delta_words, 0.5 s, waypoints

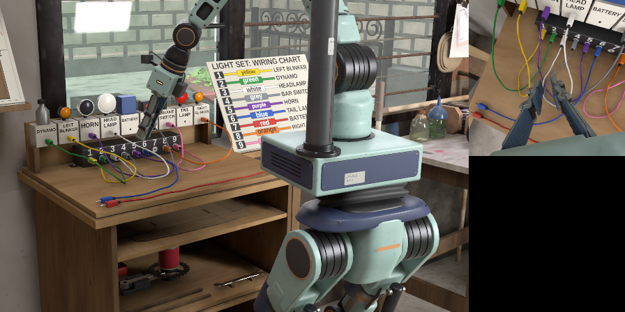R -227 393 1697, -41 90 14, 30 -1 95, 19. Camera 530, 0 26 97, 100 -1 0

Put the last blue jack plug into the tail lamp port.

R left 18 down 16 near 116 ccw 33
